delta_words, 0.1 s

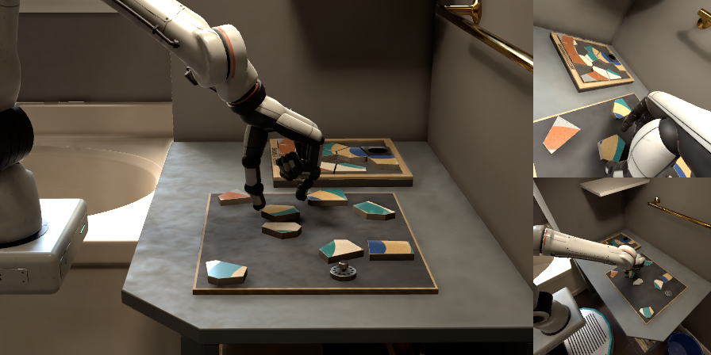R 25 485 1359, 0 100 0, 85 0 52, 40, tips 22 24 177, 21 109 178, 9 62 105, -14 57 94, -31 55 85. Base. Camera 535, 0 32 95, 100 0 0

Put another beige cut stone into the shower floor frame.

R right 1 down 13 away 1 tipaway 0 open 1t500500500i500500500m500500501r500500499l500501500 B500500500
